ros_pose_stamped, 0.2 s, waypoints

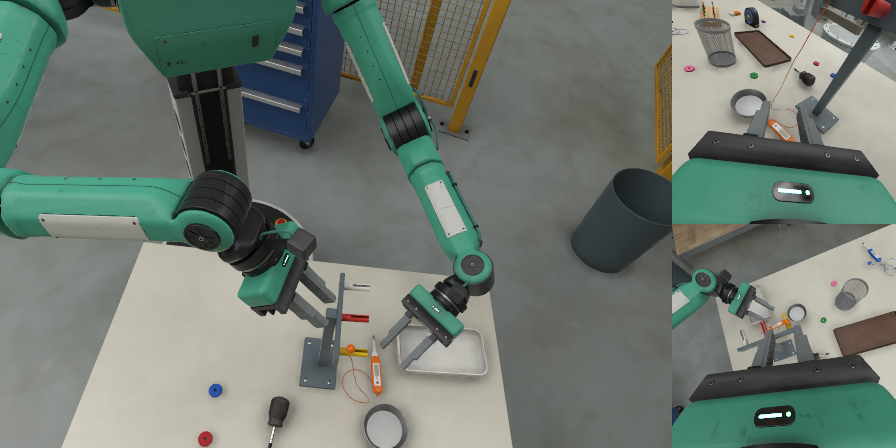R 719 -23 1177, 41 51 -75, 77 -64 -1, 28. L 752 126 953, 28 -88 -40, -95 -30 0, 40. Base. Camera 975 -173 1752, -53 31 -79, 41 91 9
right_pose: {position: {x: 0.7192, y: -0.0227, z: 1.1775}, orientation: {x: -0.849, y: -0.394, z: -0.316, w: 0.155}}
right_gripper: {position: 0.0278}
left_pose: {position: {x: 0.7517, y: 0.1255, z: 0.9526}, orientation: {x: 0.674, y: -0.495, z: 0.442, w: 0.325}}
left_gripper: {position: 0.0400}
base: {forward: 0.0000, left: 0.0000, turn_left: 0.000}

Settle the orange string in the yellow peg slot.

right_pose: {position: {x: 0.7194, y: -0.0229, z: 1.1773}, orientation: {x: -0.849, y: -0.394, z: -0.316, w: 0.155}}
left_pose: {position: {x: 0.7476, y: 0.1432, z: 0.9596}, orientation: {x: 0.672, y: -0.495, z: 0.443, w: 0.326}}
base: {forward: 0.0001, left: 0.0001, turn_left: 0.000}
